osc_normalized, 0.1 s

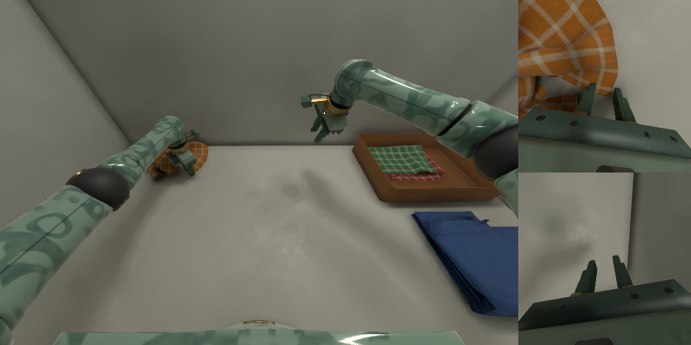R 634 -195 201, 32 11 -94, 92 20 33, 30. L 635 291 13, 2 1 -100, -70 -72 -2, 32. Base. Head 0 49. Camera 151 0 553, 66 0 -75, 0 -100 0

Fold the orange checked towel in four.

[0.000, 0.000, 0.000, 0.000, 0.000, 0.000, 0.46, 0.004, 0.008, 0.000, 0.000, 0.000, 0.000, 0.50, 0.000, 0.000, 0.000, 0.000, 0.000]
